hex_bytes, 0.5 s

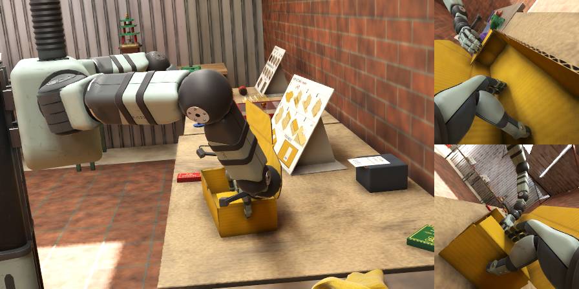R 32 460 1221, -8 86 50, -13 -50 85, 67, tips 13 0 105, 17 79 106, 4 79 105, -11 79 103. L 20 525 1424, 4 100 -3, -26 3 96, 81, tips 13 12 102, 18 -89 104, 3 -89 105, -10 -90 102. Base. Camera 537, -2 25 97, 100 7 0

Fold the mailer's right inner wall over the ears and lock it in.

7E07808D4A6E70877B4B680285F7FF8007E17FF8027E27FE8007C38008027FB7FE800800800172800800800800800800800800800800800800800800800
